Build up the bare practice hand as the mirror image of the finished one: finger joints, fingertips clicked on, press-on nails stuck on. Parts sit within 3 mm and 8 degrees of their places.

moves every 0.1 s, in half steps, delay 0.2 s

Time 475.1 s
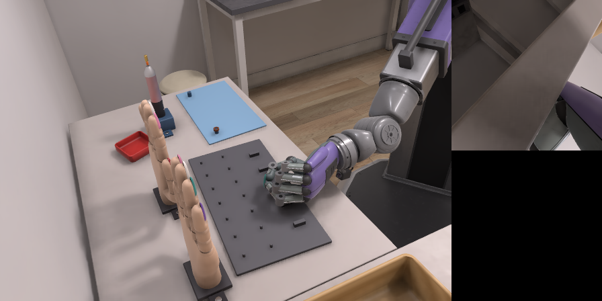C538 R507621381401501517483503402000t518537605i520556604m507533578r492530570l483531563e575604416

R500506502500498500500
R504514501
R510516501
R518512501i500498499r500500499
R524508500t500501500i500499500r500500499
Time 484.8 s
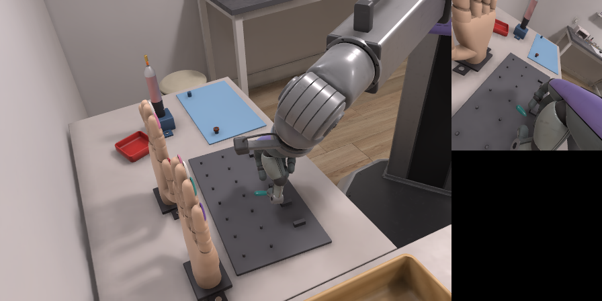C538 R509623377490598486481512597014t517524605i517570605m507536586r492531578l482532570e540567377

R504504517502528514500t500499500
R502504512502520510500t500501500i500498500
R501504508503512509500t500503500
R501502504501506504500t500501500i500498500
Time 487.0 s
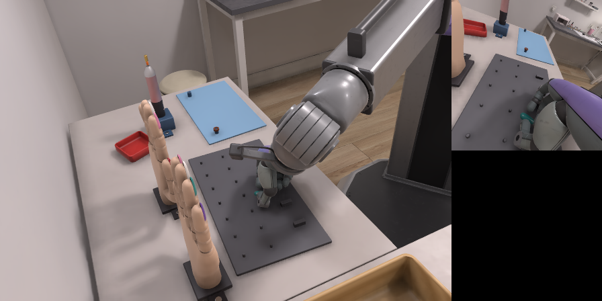C538 R506631382474596491500509600002t517532604i519562603m507536587r491531578l481532571e539577377

Ri500497501
Ri500497501
Rt500499500i500500501l501500500
Rt500502498i500498499m500499497r500499497l501500498
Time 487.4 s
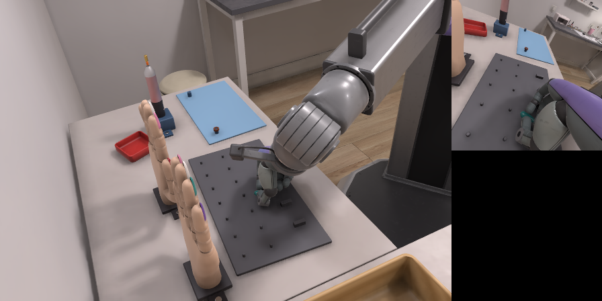C538 R506631382474596491500509600000t518537604i519558603m507536587r491531578l481532571e539577377

Rt501504497i501496498m500498496r500499496l502499496
Rm500498496r500499496
Rt500505498i501495498m500498496r500499496l502500496
Rm500498496r500499496l502500496
Rm500498496r500499496
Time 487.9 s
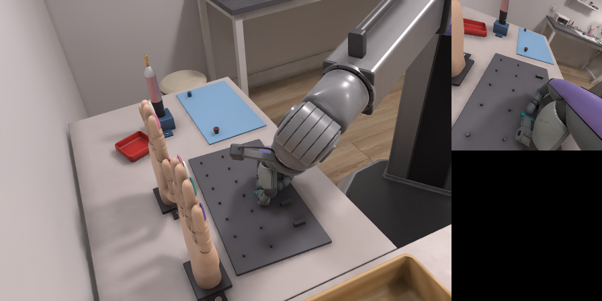C538 R506631382474596491500509600000t518537603i519557603m507534584r492530575l482531567e539577377

Rm500499496r500499496l501499496
Rm500499496r500499496l500499496
Rm500499496r500499496
Rm500499496r500499496l500500497
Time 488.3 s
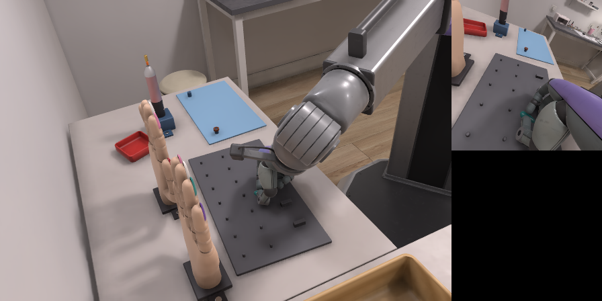C538 R506631382474596491500509600000t518537604i519558603m507532579r492529571l484531562e539577377

Rt500504498m500500496r500499496
Rt500503498
Ri500496498r500501498
Rt499502499i500496499m500501499l501501501
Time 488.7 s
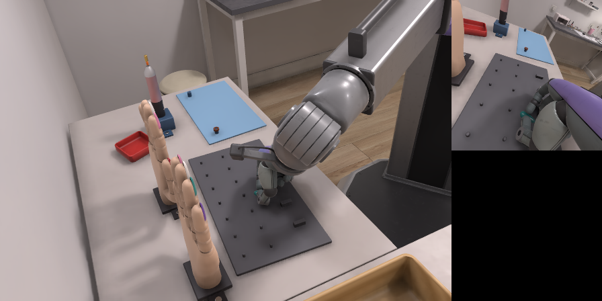C538 R506631382474596491500509600000t518537604i519558603m507532573r492528567l483530558e539577377

R498500500m500501501l501501502
R498498500i501497499m500501502r499501500l500500503
R500496500m500501503r499501500l500500503
R500494502r500501501l500500503
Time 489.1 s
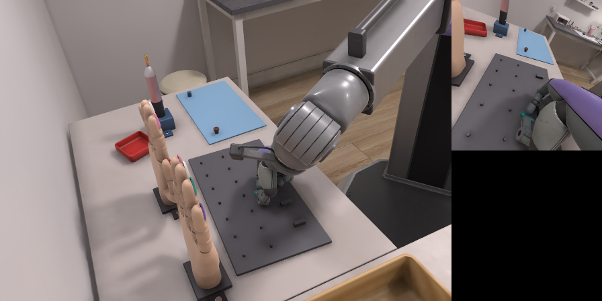C538 R506631382475596491500509600000t518537604i519557603m507532573r492529566l484531558e539577377

R500490502t500501499m500500503l500500503
R500486502r500500501l501500503
R502484502m500500502l501500503
R502488502
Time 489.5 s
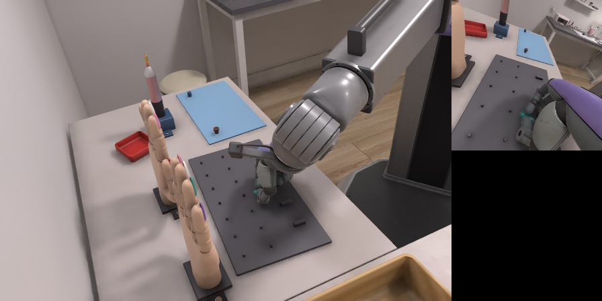C538 R506630381475596491500509600000t517537604i520557603m507533576r492530568l483531561e539576377

hold
hold
hold
R500492502500494502500
R498488502499490504500
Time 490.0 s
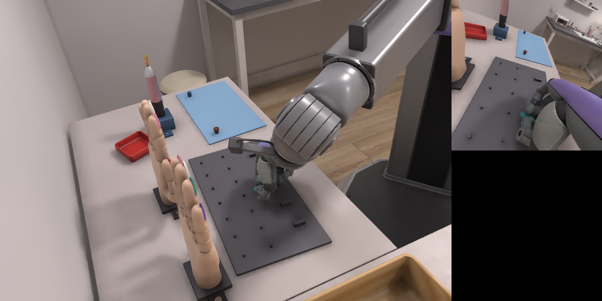C538 R506628382475596491500509600000t517537604i520557603m507533577r492530570l483531562e539574377

R495484503497482506500
R493482503497474508500
R489480504499466510500
R487480504500462512500
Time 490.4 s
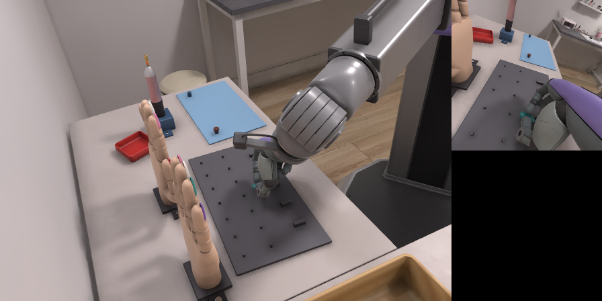C538 R505626382473595487490510599000t517537604i520557603m507533577r492530570l483531562e541573378

R485480504502462512500
R485480504502462512500
R483480504504462513500
R483482504506462513500
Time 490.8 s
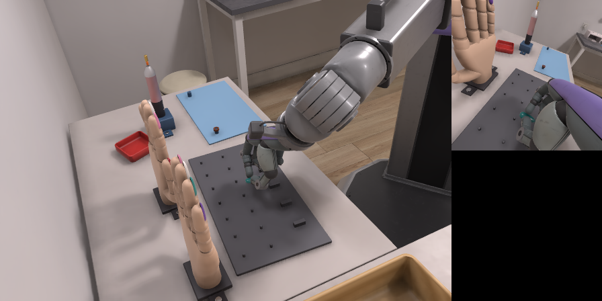C538 R502622382470593481464508593000t517537604i520557603m507533577r492530570l483531562e546571384

R485482504508462511500
R485482504508464511500
R483480506510464514500
R483480504510464514500
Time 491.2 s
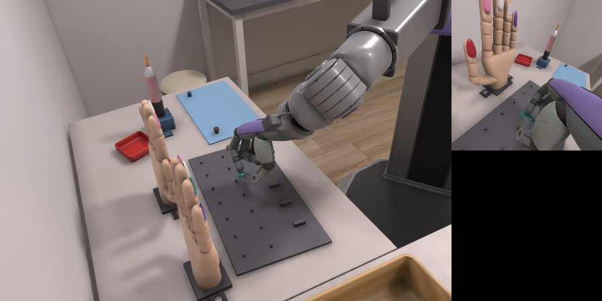C538 R499619382469592477440500580000t517537604i520557603m507533577r492530570l483531562e550570391

R485480504512464514500
R485482504514464514500
R485482506514466514500
R483480506516466515500
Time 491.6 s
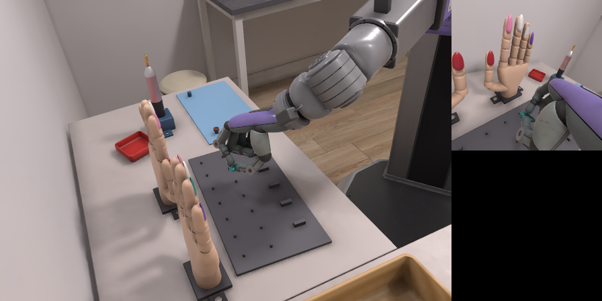C538 R495615382466591476422487562000t517537604i520557603m507533577r492530570l483531562e553570397

R485480504516466515500
R485480504518466517500
R485482504518468517500
R485482504518470515500
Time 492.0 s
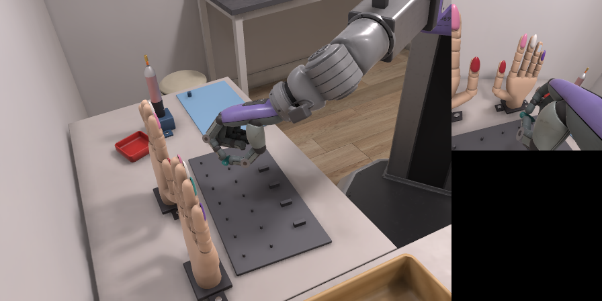C538 R492611383463590478412473539000t517537604i520557603m507533577r492530570l483531562e553570403

R485482504520470515500
R487482506520470517500t501501499
R487482506520470517500
R487482506522470517500
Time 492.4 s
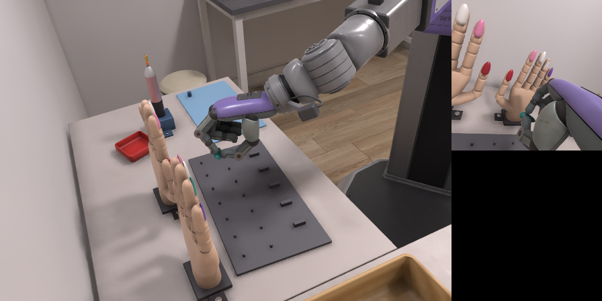C538 R488608384457589482410460514000t517537604i520557603m507533577r492530570l483531562e553570408

R487482504522470517500
R487482506522472517500
R487480506522472517500
R487480506522472517500
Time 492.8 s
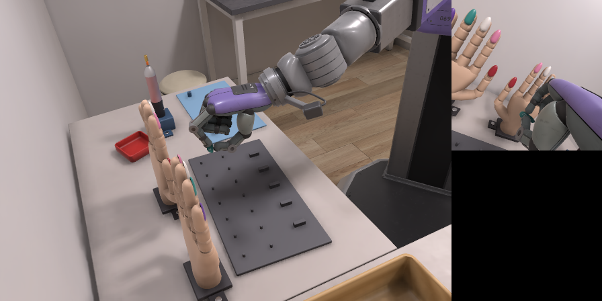C538 R485604385450586486415449488000t518537604i520557603m507533577r492530570l483531562e552571414

R489482506523474520500
R489482506523474520500
R489482506523474520500
R489482506523474520500
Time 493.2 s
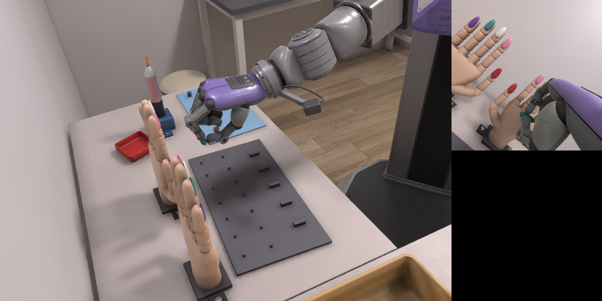C538 R483600386442581489427442464000t518537604i520557603m507533577r492530570l483531562e551570419

R489482506523474520500
R489482508523476522500
R489482508523476522500
R489482506523478520500
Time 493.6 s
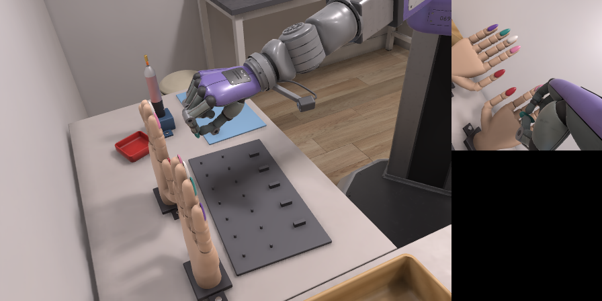C538 R480596387433573491444441442000t518537604i520557603m507533577r492530570l483531562e548570424

R491484507518482517500
R495490505512488512500
R495492503509490507500
R495492503509492507500
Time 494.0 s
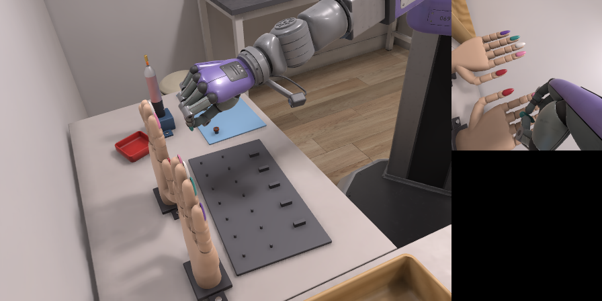C538 R478593388425565491461444427000t518537604i520557603m507533577r492530570l483531562e545570428

R495492503509492507500
R495490505511488510500
R493486505518482515500
R491482509523478520500
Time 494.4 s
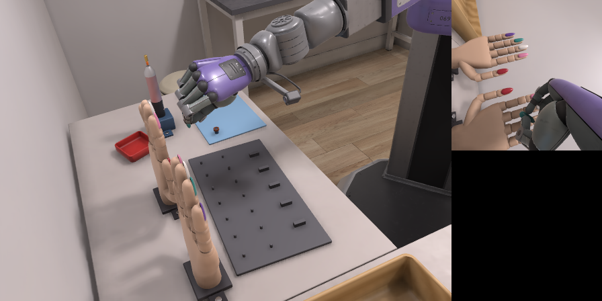C538 R476592388422561490469448421000t518537604i520557603m507533577r492530570l483531562e544569430

R489482508523478522500
R487482508523478524500
R487484508523478524500
R487484506525476524500
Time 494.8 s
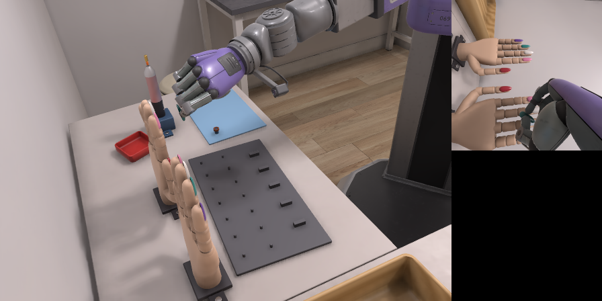C538 R474589390415552487488458410000t518537604i520557603m507533577r492530570l483531562e541568434

R487484506525476524500
R487488506517482519500
hold
R498498502502498502500
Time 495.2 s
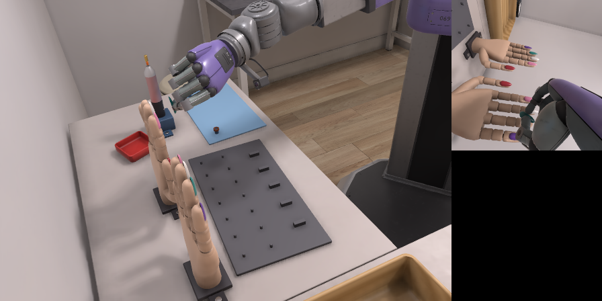C538 R471585391410539481509473404000t518537604i520557603m507533577r492530570l483531562e535566438

R502498500
hold
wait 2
R492496501509490509500
R486492502518482517500
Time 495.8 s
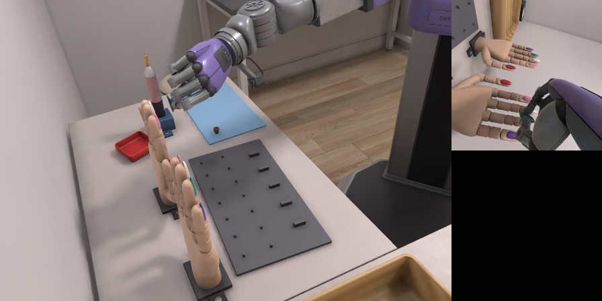C538 R471585391410538479512475404000t518537604i520557603m507533577r492530570l483531562e534566439

R482492499521480519500
R484496498518482517500
R482498495512486512500
R481498495507492507500
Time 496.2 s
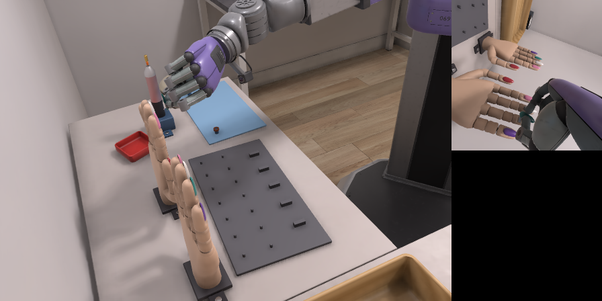C538 R468584390409532474522486404000t518537604i520557603m507533577r492530570l483531562e529565440

R486498496
hold
hold
hold
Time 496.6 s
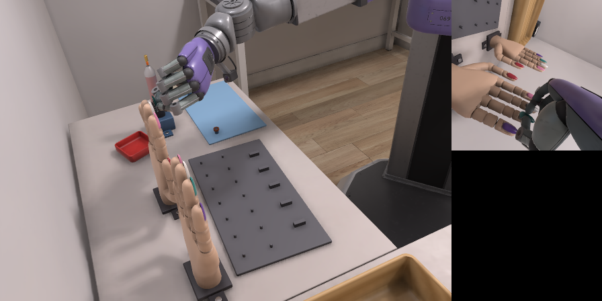C538 R465583389409528470530494405000t518537604i520557603m507533577r492530570l483531562e524564440

hold
R502500500
hold
R502498498
R502498500
R502498500
hold
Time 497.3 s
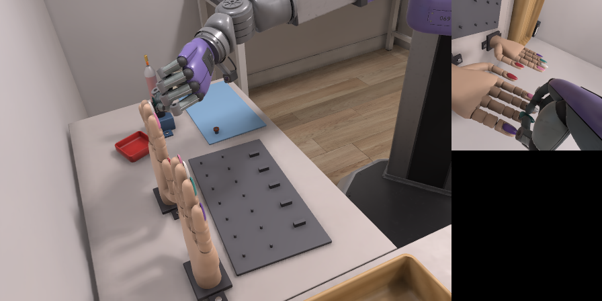C538 R465583389409528470529494405000t518537604i520557603m507533577r492530570l483531562e524564440

hold
R496498497507498505500
R492498497515498510500
R493496495
R492496497
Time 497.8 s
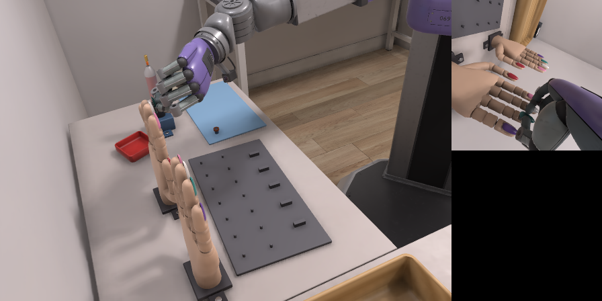C538 R464583388408527470530497405000t518537604i520557603m507533577r492530570l483531562e524564439

R494498499
R494498499
hold
R498498500
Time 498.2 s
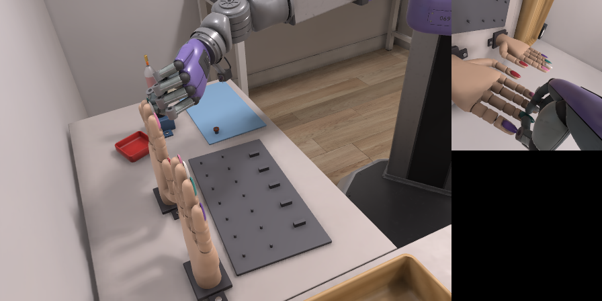C538 R463583388408526471530501405000t518537604i520557603m507533577r492530570l483531562e523563438

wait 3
R500498500
R502498500
R504498503
hold
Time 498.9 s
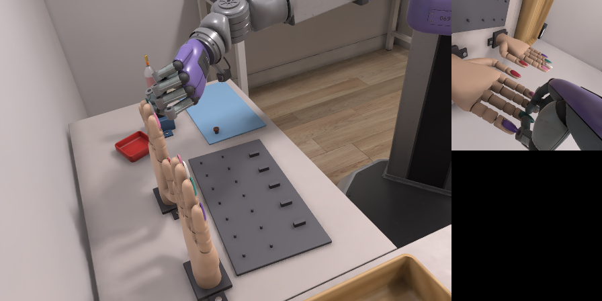C538 R463583388408526471530501405000t519537604i520557603m507533577r492530570l483531562e522563438

R504498503
R504500503t499502499m500501501
Ri499499500r499500500
Rt499501501i499500501m499503509r499502508l499502509
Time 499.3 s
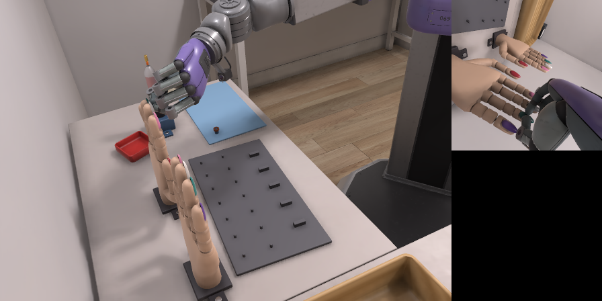C538 R463583388408526471530501405000t518538603i520555602m507533577r492530570l483531562e523563438

R502498500t500503501i500498500
Rt500504501
Rt500501500i500500501
Rt500501498i500499499m500500499r500499498l501500499
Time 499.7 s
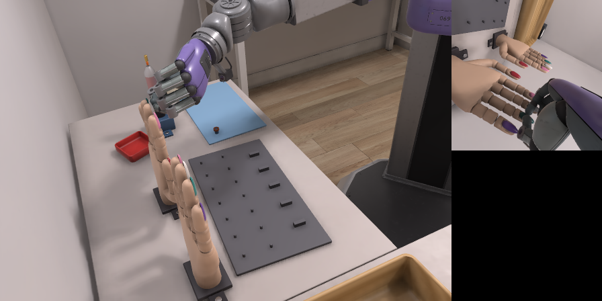C538 R463583388408526471530501405000t518539604i520554603m506535584r491531577l482532568e523563438

Rt500500498m500499498r500499497l501500498
Rt500498500i500501500m500500499r500499498l501500499
Rt500495502i499506502m500500501r501500500l500500501
R504498503t500494501i499508502m500501502r500500501
R505496505t500499500i499503501l500501502
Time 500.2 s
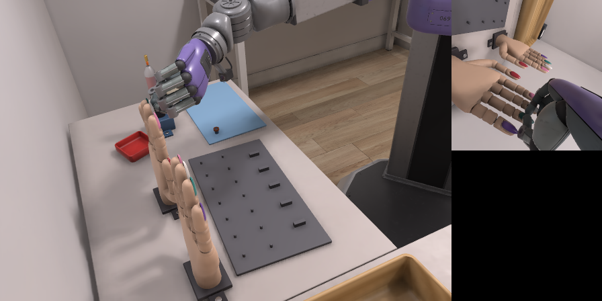C538 R463583388408526471530501405000t517539603i520554602m506536585r491531577l482532569e523563438

R511492506t500498500i499503501
R519486509t500495501i499505501
R525478510t500493502i499506501
R523476509t500495501
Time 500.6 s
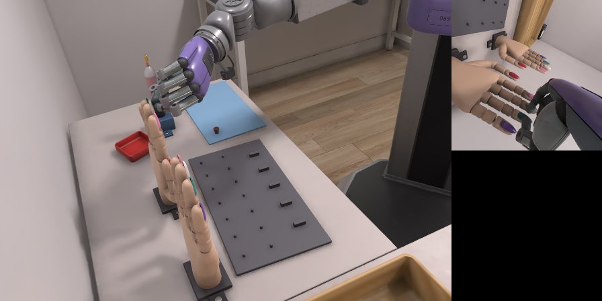C538 R465582389408526471530501405000t517536604i519560604m506536586r491531578l482532570e524563439

R513484506t500498499
hold
hold
hold
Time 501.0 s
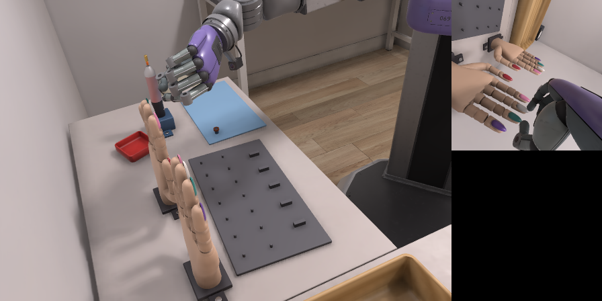C538 R469579390408526471530501405006t518530605i518565605m506536587r491531578l482533570e528560440

R504496503498504500500i500501500
R508494503494508499500t500497500i500503500
R510494503486514496500
R508496503481518493500
R506498503477524492500
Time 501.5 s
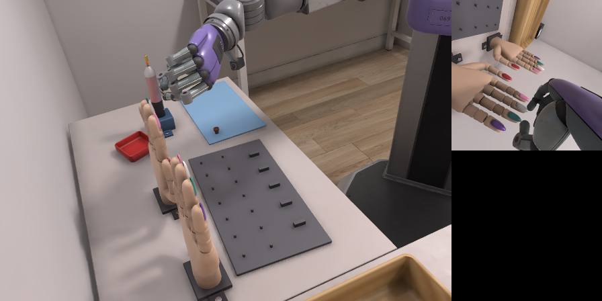C538 R469578390407526473528499404007t518529604i518566605m506536587r491531578l482533570e530560440

R506498503475528490500
R508496503475530488500
R507494505478530487500
R507494505478530487500
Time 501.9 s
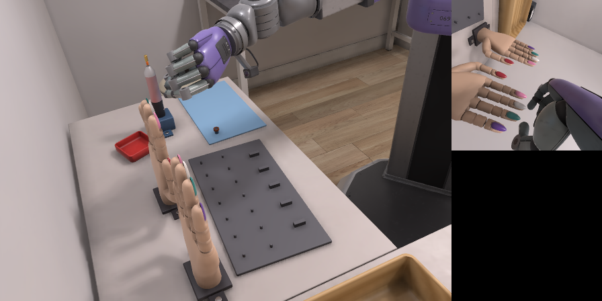C538 R470578391405528484512483402010t518527604i518568605m506536587r491531578l482533570e536562438

R505494505478530485500
R506494503478528483500
R503492505479528481500
R503492507479528479500
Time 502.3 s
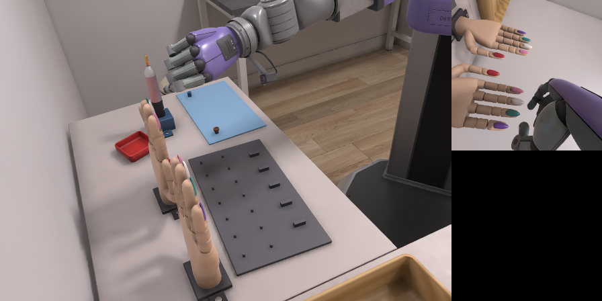C538 R471578393407536499489468406010t518527604i518568605m506536587r491531578l482533570e542562433

R503492507481526477500
R503492505482526475500
R503492507482526475500
R503492507482524475500
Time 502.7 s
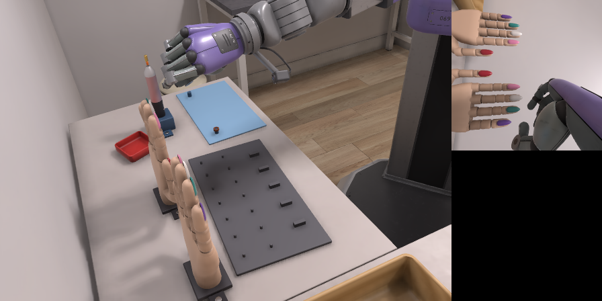C538 R472577394414550510466458416010t518527604i518568605m506536587r491531578l482533570e544559428

R501494506482522473500
R501492506484522471500
R501492508484522469500
R501492508484520469500
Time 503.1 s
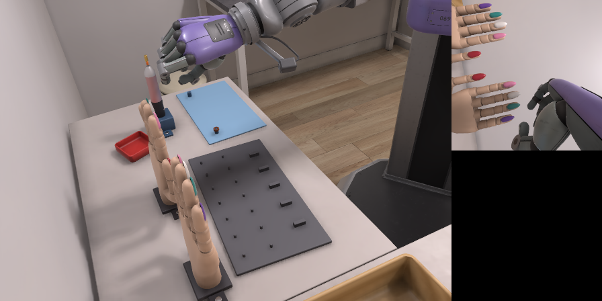C538 R473577395427567516445456429010t518527604i518568605m506536587r491531578l482533570e544553424

R499494508485518467500
R499494508485516467500
R499494510485516467500
R500492510485514465500
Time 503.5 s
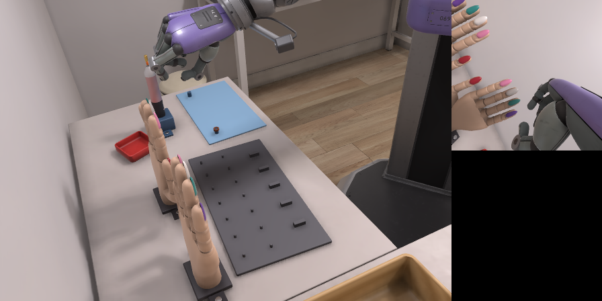C538 R474576397447583516426464443010t518527604i518568605m506536587r491531578l482533570e540544421

R499494510485512463500
R499494510485510463500
R499494510485510463500
R499492508487506468500
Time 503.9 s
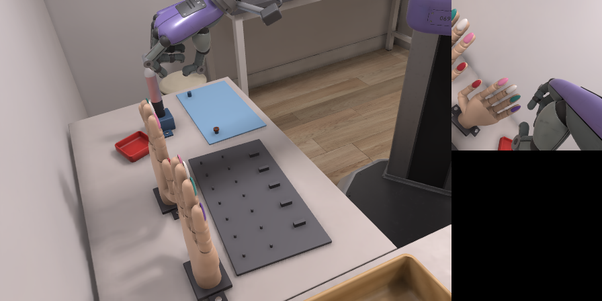C538 R474576398470595511414478454010t518527604i518568605m506536587r491531578l482533570e533536422

R497494508488504472500
R497494506491504478500
R497496504494502485500
R500498502497500491500
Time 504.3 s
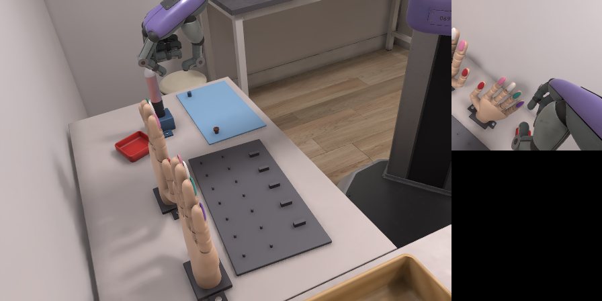C538 R475575399493600503409495460010t518527604i518568605m506536587r491531578l482533570e524530424

hold
hold
hold
Rt500497504i498504505
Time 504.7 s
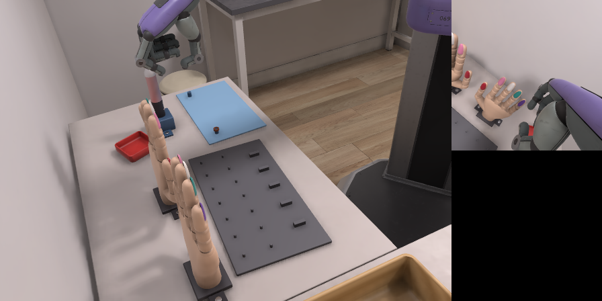C538 R475575400500600500408500461010t518527604i518568605m506536587r491531578l482533570e521529425

Rt501488512i497515513
Rt501476517i498527514
Rt500469513i499527508
Rt498476507i500521501
Rt499485501
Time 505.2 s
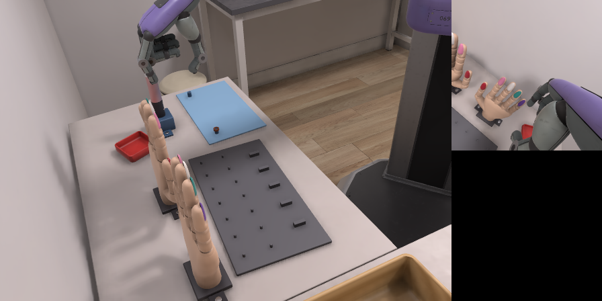C538 R475575400500600500408500461037t519511619i515588620m506536587r491531578l482533570e521529425

Rt499493500
Rt498497500
R498498500t498503500i501498501
R486496496t498507500i500495502
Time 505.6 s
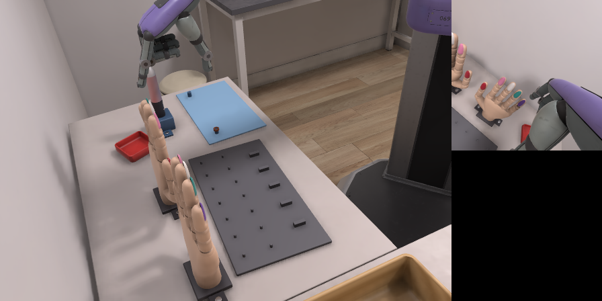C538 R475575400500600500408500461064t517491622i515604618m506536587r491531578l482533570e521529425

R471498490t499510500i500493502
R452506481500502500500t500511500i500491503
R441512477t500511500i500490502
R447516478t500511500i500491502
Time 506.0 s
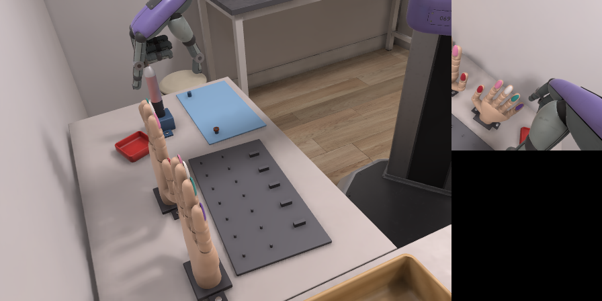C538 R471575398500600500408501461054t515498622i515598620m506536587r491531578l482533570e518528424

R462516484498500502500t500510500i500491502
R483510493t500507500i500492501
Rt500506500i500491501
Rt500504500i500490500
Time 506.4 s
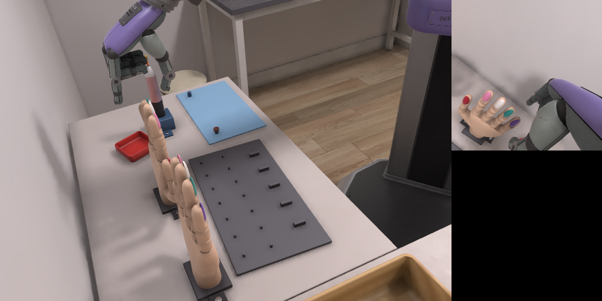C538 R461579394500600500408500461035t515511622i515586623m506536587r491531578l482533570e508531419

Rt500504500i500489500
Rt500505500
Rt500506500i500494500
Rt500507500i500495500
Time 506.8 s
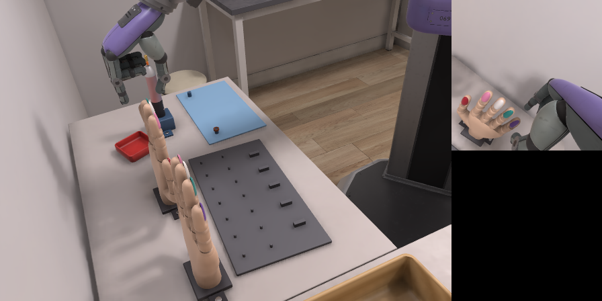C538 R461579394500600500408500461024t515517622i516574623m506536587r491531578l482533570e507532419

Rt500507500
Rt500500499i500495499l501500500
Rt500502499i500494499m500499497r500499497l501499498
Rt500502500i499500500m500500501r500500499l501500500
